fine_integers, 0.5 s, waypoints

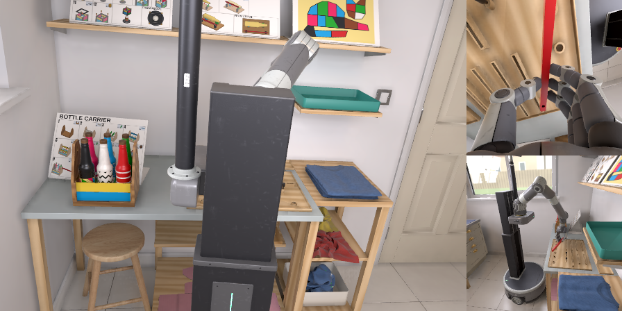R 506 17 100, -5 2 -100, -97 25 5, 8, tips 0 -15 175, 30 16 178, 0 15 178, -30 15 177. Base. Camera -971 51 814, 92 -2 -38, 1 -100 9
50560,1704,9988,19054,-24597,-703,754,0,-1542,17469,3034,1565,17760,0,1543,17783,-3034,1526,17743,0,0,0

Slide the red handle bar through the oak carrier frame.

49848,4631,14151,9815,-29699,-877,0,0,1165,15991,3034,-8,17060,0,-91,17104,-3034,-39,17054,-1,1,0
